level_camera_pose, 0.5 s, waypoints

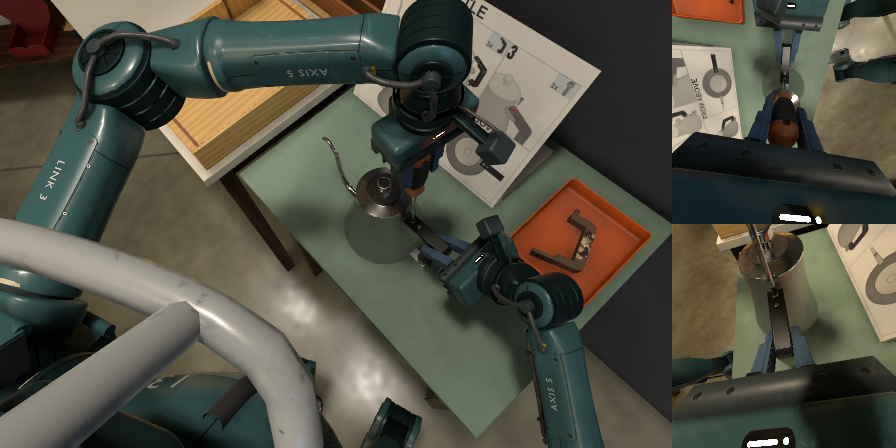R 96 660 238, -53 61 58, 74 0 67, 22. L 56 478 280, 1 100 1, -84 1 -54, 31. Base. Camera 782, -10 91 40, 99 11 0
R524665309447561558574500567022 L514619320501600501416501446031 B500500500

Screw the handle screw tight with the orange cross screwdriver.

R524665310447561559574500567000 L514620320500600500405500470001
